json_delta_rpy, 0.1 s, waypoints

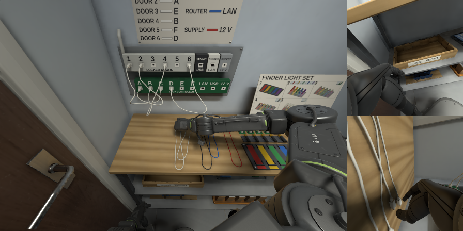R 531 -260 856, 62 -33 -71, 47 88 0, 12, tips 13 22 104, 13 57 105, 5 36 62, -8 34 56, -18 33 50. L 265 16 661, -23 -32 -92, -97 13 20, 81, tips 13 10 103, 18 -89 104, 3 -90 105, -11 -90 102, -24 -88 86. Base. Head -24 40. Camera 129 -36 1327, 70 -31 -64, -41 -91 0

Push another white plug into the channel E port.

{"right": {"position": {"x": 0.9, "y": 0.0, "z": -0.1}, "grip": 0.16, "thumb": {"thumb_x": 0.1, "thumb_y": -0.7, "thumb_z": 0.0}, "index": {"index_x": -0.1, "index_y": -0.3, "index_z": 0.0}, "middle": {"middle_x": -0.1, "middle_y": 0.2, "middle_z": -0.3}, "little": {"little_x": -0.6, "little_y": 0.1, "little_z": -0.6}}, "left": {"position": {"x": -0.4, "y": 0.1, "z": 0.2}, "rotation": {"roll": 0.2, "pitch": 0.2, "yaw": 0.1}}, "base": {"forward": 0.1, "left": 0.0, "turn_left": 0.0}, "head": {"pan": 0.9, "tilt": 0.2}}
